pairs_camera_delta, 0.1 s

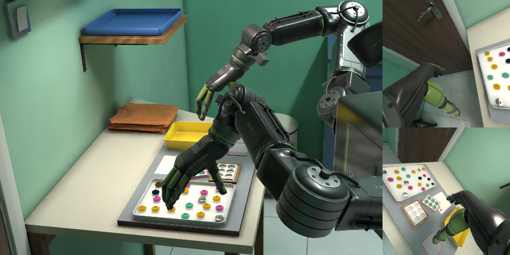R 86 -40 1467, 5 91 42, -98 14 -17, 96, tips 15 -12 123, 21 106 124, 4 106 125, -13 107 122, -28 104 102. L 9 140 1119, 5 91 42, 98 -14 17, 96, tips 15 12 123, 21 -106 124, 4 -106 125, -13 -107 122, -28 -104 102. Base. Camera 752, -5 -91 -42

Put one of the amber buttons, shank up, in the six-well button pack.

R: position x=+1 y=-1 z=+3 rotation rx=-0.2 ry=+0.0 rz=+0.0 | L: position x=+1 y=-2 z=+3 rotation rx=-0.2 ry=+0.0 rz=+0.0 | base forward=-16 left=-34 turn_left=+0.0
